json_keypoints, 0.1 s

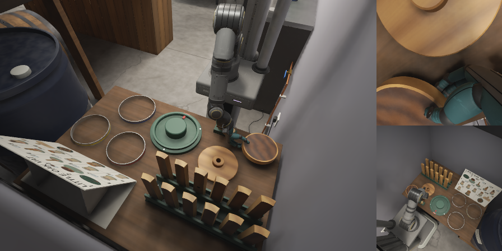R 340 212 826, -12 96 -26, 3 -26 -97, 16, tips 13 25 104, 20 53 105, 5 54 104. Base. Camera 892 181 1557, -57 -25 -78, -42 91 2
{"arm": {"points": [353.9, 96.6, 856.5, 339.3, 216.3, 842.9, 340.4, 207.2, 808.3], "thumb": [12.7, 25.0, 104.1], "index": [20.1, 53.2, 104.7], "middle": [5.4, 53.7, 104.2]}, "base": [0.0, 0.0, 0.000]}

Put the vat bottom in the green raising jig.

{"arm": {"points": [354.2, 96.5, 857.5, 339.9, 214.1, 836.1, 340.5, 209.0, 816.8], "thumb": [16.8, 55.3, 90.0], "index": [18.1, 37.1, 98.8], "middle": [4.3, 40.5, 98.2]}, "base": [0.0, 0.0, 0.001]}
